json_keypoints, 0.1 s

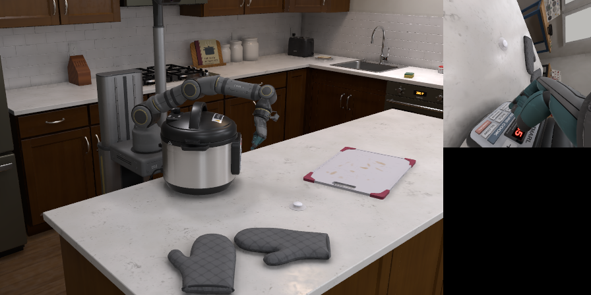R 569 148 152, -34 -36 -87, 86 -50 -13, 0, tips 18 37 68, 15 38 104, 5 37 62. Base. Camera 1819 -1068 753, -72 61 -33, 65 76 0
{"arm": {"points": [609.7, 190.7, 256.8, 560.7, 152.8, 153.6, 577.8, 142.9, 151.0], "thumb": [17.8, 36.7, 67.5], "index": [14.9, 38.2, 103.9], "middle": [5.0, 36.5, 62.4]}, "base": [0.0, 0.0, 0.000]}

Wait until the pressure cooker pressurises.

{"arm": {"points": [607.9, 189.3, 319.5, 569.2, 162.1, 208.8, 586.6, 152.4, 206.9], "thumb": [18.3, 37.2, 68.1], "index": [14.0, 40.2, 104.5], "middle": [4.8, 36.0, 62.6]}, "base": [0.1, 0.0, 0.000]}
